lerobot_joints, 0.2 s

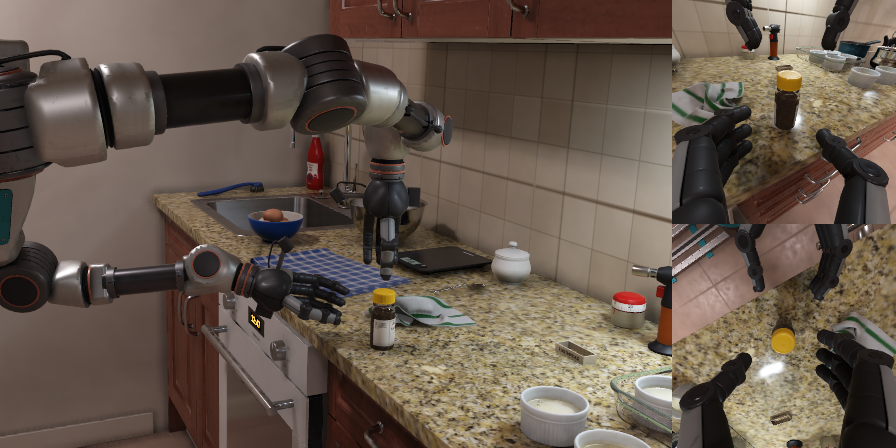R joints 100 18 -124 48 -61 74 151, 711 -188 155, 0 0 -100, 61 79 0, 75, tips 0 -47 145, 23 45 147, 0 45 147, -23 45 147. L joints 25 2 -36 77 -138 24 -116, 654 -127 64, 68 -68 -28, -71 -71 0, 75, tips 0 47 145, 23 -45 147, 0 -45 147, -23 -45 147. Torso joints 816. Camera -191 -1120 511, 63 74 -22, 77 -64 3
{"right_j1.pos": 99.5, "right_j2.pos": 17.6, "right_j3.pos": -124.5, "right_j4.pos": 48.0, "right_j5.pos": -61.3, "right_j6.pos": 74.0, "right_j7.pos": 151.1, "right_grip.pos": 59, "right_thumb_x.pos": 0.0, "right_thumb_y.pos": -47.3, "right_thumb_z.pos": 145.3, "right_index_x.pos": 23.0, "right_index_y.pos": 45.4, "right_index_z.pos": 146.5, "right_middle_x.pos": 0.0, "right_middle_y.pos": 45.4, "right_middle_z.pos": 146.5, "right_ring_x.pos": -23.0, "right_ring_y.pos": 45.4, "right_ring_z.pos": 146.5, "left_j1.pos": 25.3, "left_j2.pos": 2.4, "left_j3.pos": -36.1, "left_j4.pos": 76.6, "left_j5.pos": -138.3, "left_j6.pos": 24.2, "left_j7.pos": -116.3, "left_grip.pos": 59, "left_thumb_x.pos": 0.0, "left_thumb_y.pos": 47.0, "left_thumb_z.pos": 145.2, "left_index_x.pos": 23.0, "left_index_y.pos": -45.2, "left_index_z.pos": 146.7, "left_middle_x.pos": 0.0, "left_middle_y.pos": -45.2, "left_middle_z.pos": 146.7, "left_ring_x.pos": -23.0, "left_ring_y.pos": -45.2, "left_ring_z.pos": 146.7, "t1.pos": 815.6}

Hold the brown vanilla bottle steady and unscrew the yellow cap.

{"right_j1.pos": 99.5, "right_j2.pos": 17.6, "right_j3.pos": -124.5, "right_j4.pos": 47.9, "right_j5.pos": -61.2, "right_j6.pos": 74.0, "right_j7.pos": 150.9, "right_grip.pos": 59, "right_thumb_x.pos": 0.0, "right_thumb_y.pos": -46.2, "right_thumb_z.pos": 145.2, "right_index_x.pos": 23.0, "right_index_y.pos": 45.7, "right_index_z.pos": 146.5, "right_middle_x.pos": 0.0, "right_middle_y.pos": 45.7, "right_middle_z.pos": 146.5, "right_ring_x.pos": -23.0, "right_ring_y.pos": 45.7, "right_ring_z.pos": 146.5, "left_j1.pos": 25.3, "left_j2.pos": 2.4, "left_j3.pos": -36.1, "left_j4.pos": 76.6, "left_j5.pos": -138.2, "left_j6.pos": 24.2, "left_j7.pos": -116.3, "left_grip.pos": 59, "left_thumb_x.pos": 0.0, "left_thumb_y.pos": 47.0, "left_thumb_z.pos": 145.6, "left_index_x.pos": 23.0, "left_index_y.pos": -45.9, "left_index_z.pos": 146.9, "left_middle_x.pos": 0.0, "left_middle_y.pos": -45.9, "left_middle_z.pos": 146.9, "left_ring_x.pos": -23.0, "left_ring_y.pos": -45.9, "left_ring_z.pos": 146.9, "t1.pos": 815.6}
